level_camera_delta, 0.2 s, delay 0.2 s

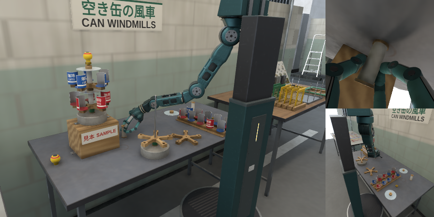R -210 594 1334, -53 71 -46, 65 0 -76, 17, tips 0 -34 158, 7 4 152, -7 4 152. Base. Camera 643, 1 32 95, 100 -2 0

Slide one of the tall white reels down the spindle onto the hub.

R501458495500498499485t500508499i494496496m506496496 B500500500
